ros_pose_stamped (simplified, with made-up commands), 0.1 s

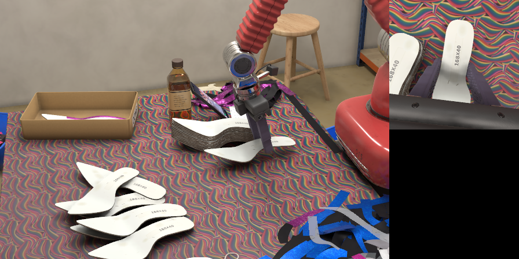R 380 -71 47, -26 -4 -96, -15 99 0, 53. Camera 856 1417 966, -16 -86 -49, -98 21 -3
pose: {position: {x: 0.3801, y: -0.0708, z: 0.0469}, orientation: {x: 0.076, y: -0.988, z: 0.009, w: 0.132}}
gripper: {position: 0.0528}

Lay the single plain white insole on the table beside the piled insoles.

pose: {position: {x: 0.3773, y: -0.0726, z: 0.0506}, orientation: {x: 0.084, y: -0.988, z: 0.011, w: 0.133}}
gripper: {position: 0.0479}
